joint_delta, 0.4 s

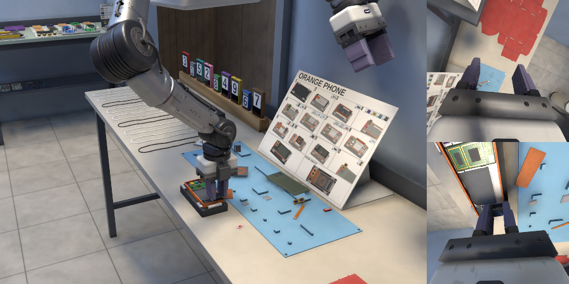R joints 55 40 -124 103 39 -50 -74, 293 -220 48, 0 0 -100, 25 97 -1, 21. L joints 77 -3 -80 73 42 -86 -108, 624 -116 442, 56 0 -83, -1 -100 -1, 63. Torso joints 603. Base. Camera 1060 -900 645, -69 60 -41, 66 75 0

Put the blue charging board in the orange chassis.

R495496500490499505499497 B500500500
